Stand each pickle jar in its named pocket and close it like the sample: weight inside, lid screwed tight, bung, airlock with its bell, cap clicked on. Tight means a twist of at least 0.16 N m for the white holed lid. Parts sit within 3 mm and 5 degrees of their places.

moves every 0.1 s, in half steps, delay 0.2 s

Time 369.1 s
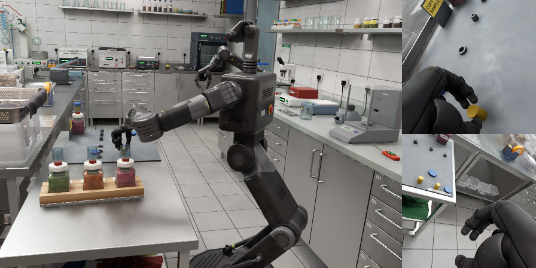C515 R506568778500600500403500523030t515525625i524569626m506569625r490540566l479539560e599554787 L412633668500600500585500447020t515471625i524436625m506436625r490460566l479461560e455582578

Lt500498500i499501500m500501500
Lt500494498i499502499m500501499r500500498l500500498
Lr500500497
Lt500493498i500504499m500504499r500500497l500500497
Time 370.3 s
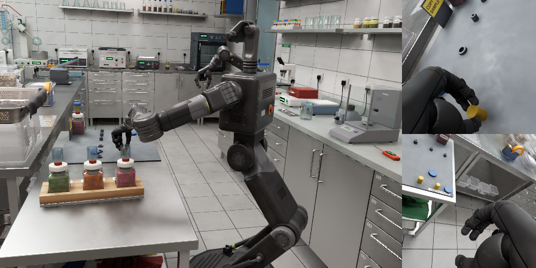C515 R507568778500600500403500523030t515525625i524569626m506569625r490540566l479539560e599554787 L412632668500600500585500447015t515469625i524440626m506440626r490459561l478460555e455582578

hold
hold
hold
L499496498
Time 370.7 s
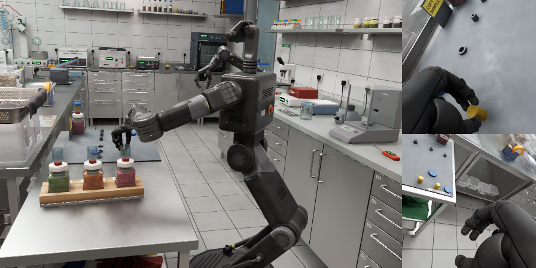C515 R507568778500600500403500523030t515525625i524569626m506569625r490540566l479539560e599554787 L412632668500600500585500447015t515469625i524440626m506440626r490459561l478460555e455582578

L499492498
L500486500
L502478499
L502470499t502493499m500504498
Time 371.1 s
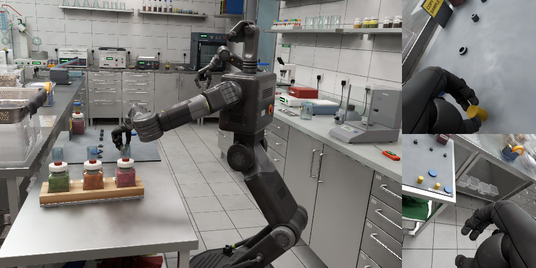C515 R506568778500600500403500523030t515525625i524569626m506569625r490540566l479539560e599554787 L412632668500600500585500447015t515469625i524440626m506440626r490459561l478460555e455582578

L501464498
L499470498
L499482498
hold
